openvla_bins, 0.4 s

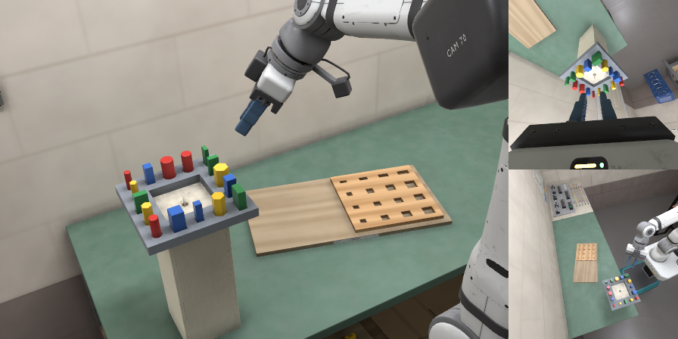R -13 -77 956, -49 64 60, -21 58 -79, 24. Camera 1738, -7 -82 -56

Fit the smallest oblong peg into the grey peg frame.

135 128 115 129 136 140 56
